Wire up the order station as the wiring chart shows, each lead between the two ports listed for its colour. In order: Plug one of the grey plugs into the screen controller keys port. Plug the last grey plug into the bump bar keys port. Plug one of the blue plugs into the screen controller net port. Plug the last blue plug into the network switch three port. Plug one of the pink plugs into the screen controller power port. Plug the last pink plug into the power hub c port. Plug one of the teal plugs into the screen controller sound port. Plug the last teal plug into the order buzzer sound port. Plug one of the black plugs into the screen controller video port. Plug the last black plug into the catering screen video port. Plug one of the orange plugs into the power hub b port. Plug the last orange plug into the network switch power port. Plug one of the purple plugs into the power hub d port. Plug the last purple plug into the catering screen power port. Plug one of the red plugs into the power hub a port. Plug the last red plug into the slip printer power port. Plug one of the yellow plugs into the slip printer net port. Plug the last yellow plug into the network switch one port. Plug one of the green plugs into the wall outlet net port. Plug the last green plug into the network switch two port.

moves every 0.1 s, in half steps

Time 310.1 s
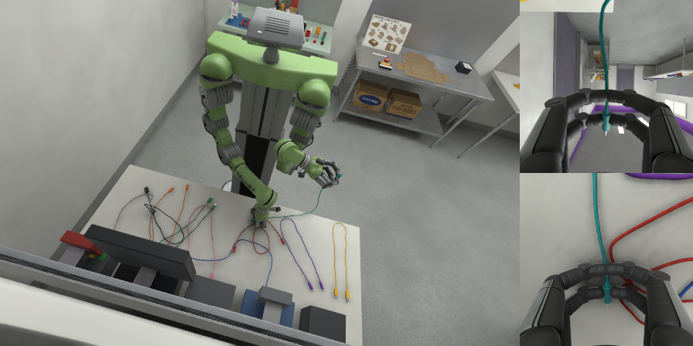C554 R540781378498600500514500401000t518497628i518505629m482511629r482490629e498728441 L610691387591535476525500597000t519505629i518496630m482490629r482511629e572734438

R496472502500498500500 L479502488500514502500
R488456499500492502500 L466504478502522504500
R464446494497474506500 L453504471503530506500
R429446488497446510500 L442506461505538509500
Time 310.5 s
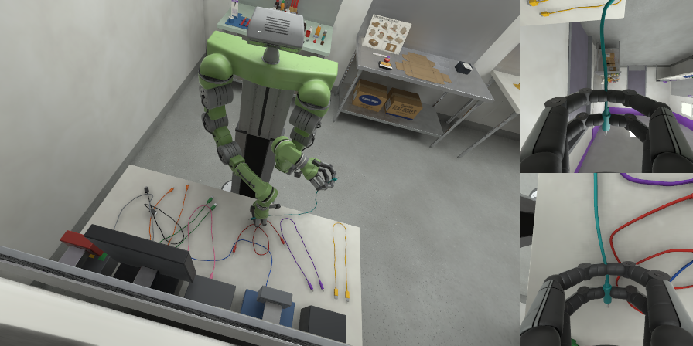C554 R537773377497600499523499403000t518497629i518506629m482511629r482490629e497725441 L603692382585537464539500592000t519505629i518496630m482490629r482511629e572734438

R403448485494426513500 L434506456505542511500
R393450484492420515500 L432506456505544511500
R391450486490418513500 L433506454507544509500
R391450484489418513500 L435506454507546507500
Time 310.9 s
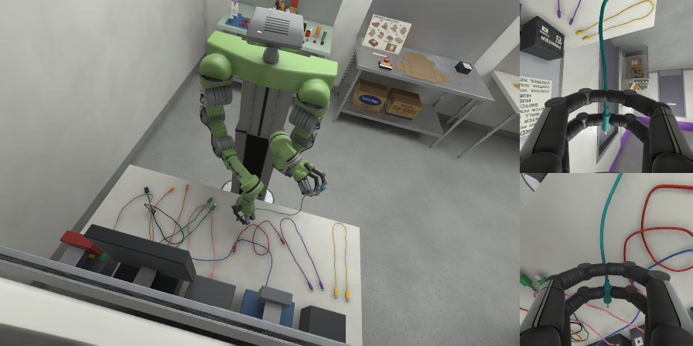C554 R516762373492599490571499429000t518497629i518506629m482511629r482490629e489720447 L589694371568545442566500575000t519505629i518496630m482490629r482511629e569734436

R397446483487420513500e465480540 L435506452507546507500
R410436480483426512500e472478535 L435508452507544509500
R430422476477446511500e481480528 L437508453509544507500
R453406473468480513500 L437508453509546505500
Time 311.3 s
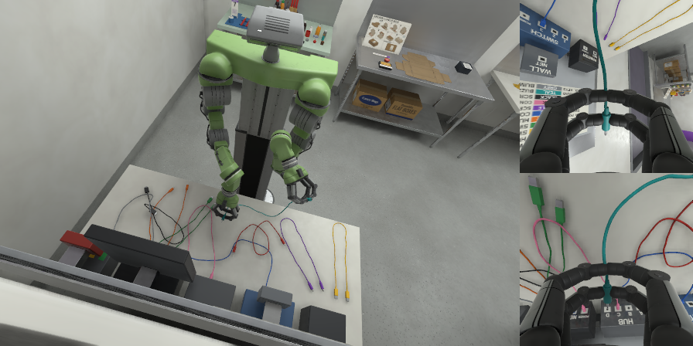C554 R497749368494596473596499473000t518497629i518506629m482511629r482490629e483717455 L574696360544552427586499551000t519505629i518496630m482490629r482511629e566733432

R473392469464502514500e502496500 L437508451509546505500
R487388468462508512500 L437508451509546505500e492496465
R494386467462510512500 L437506451510546503500e494492463
R494386467462510512500e515494475 L437506451510544503500e494488461
